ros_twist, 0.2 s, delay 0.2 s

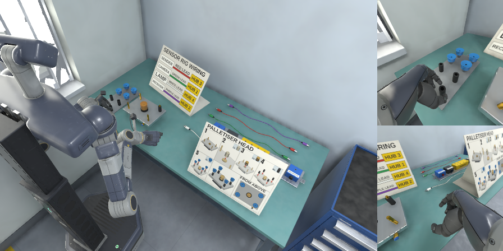R 380 -220 114, 56 33 -76, 48 -88 -3, 32, tips 15 14 124, 16 79 125, 6 43 74, -10 40 66, -21 39 60. L 475 179 47, 44 -32 -84, -59 -81 0, 15, tips 15 -25 124, 16 -67 124, 6 -44 73, -10 -40 65, -22 -39 59. Base. Camera -296 -754 1176, 59 29 -76, 48 -88 4

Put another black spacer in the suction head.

right_twist: {linear: {x: 0.000, y: 0.000, z: 0.000}, angular: {x: 0.00, y: 0.00, z: 0.00}}
right_gripper: {position: 0.032}
right_thumb: {thumb_x: 0.000, thumb_y: 0.000, thumb_z: 0.000}
right_index: {index_x: 0.000, index_y: 0.000, index_z: 0.000}
right_middle: {middle_x: 0.000, middle_y: 0.000, middle_z: 0.000}
right_ring: {ring_x: 0.000, ring_y: 0.000, ring_z: 0.000}
right_little: {little_x: 0.000, little_y: 0.000, little_z: 0.000}
left_twist: {linear: {x: 0.001, y: 0.001, z: -0.002}, angular: {x: 0.00, y: 0.00, z: 0.00}}
left_gripper: {position: 0.009}
left_thumb: {thumb_x: 0.000, thumb_y: -0.018, thumb_z: 0.000}
left_index: {index_x: -0.001, index_y: 0.012, index_z: 0.001}
left_middle: {middle_x: 0.000, middle_y: 0.000, middle_z: 0.000}
left_ring: {ring_x: 0.000, ring_y: 0.000, ring_z: 0.000}
left_little: {little_x: 0.000, little_y: 0.000, little_z: 0.000}
cmd_vel: {linear: {x: 0.000, y: 0.000}, angular: {z: 0.00}}
